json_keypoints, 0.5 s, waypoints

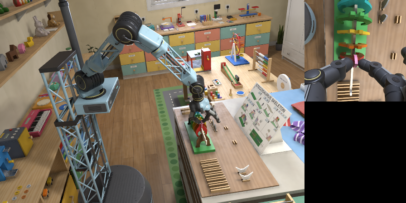R 713 -97 204, 8 22 -97, 98 14 11, 9, tips 0 -16 175, 30 96 176, 0 16 177, -30 95 176. Camera 612 -1371 1071, -12 87 -48, 99 7 -12
{"arm": {"points": [704.0, -123.4, 320.6, 699.2, -99.3, 202.3, 727.3, -95.3, 205.4], "thumb": [0.0, -16.3, 174.7], "index": [30.3, 95.9, 176.3], "middle": [0.0, 15.5, 177.1], "ring": [-30.3, 95.2, 175.9]}}

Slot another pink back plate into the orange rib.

{"arm": {"points": [708.8, -104.2, 370.0, 698.8, -80.8, 251.1, 737.4, -75.4, 255.4], "thumb": [0.0, -22.1, 175.9], "index": [30.3, 120.1, 161.0], "middle": [0.0, 20.4, 178.3], "ring": [-30.3, 121.5, 159.3]}}
